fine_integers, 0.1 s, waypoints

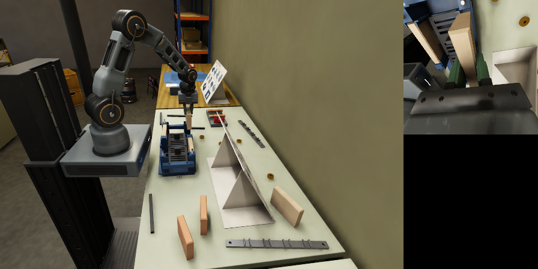R 363 272 215, 0 0 -100, 99 11 0, 22. Base. Camera 407 -754 682, 2 86 -51, 100 -2 2
36342,27180,21453,20930,23402,-23,2174,0,0,0

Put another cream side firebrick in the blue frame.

36339,27202,20665,20961,23373,-2,31,0,0,-10
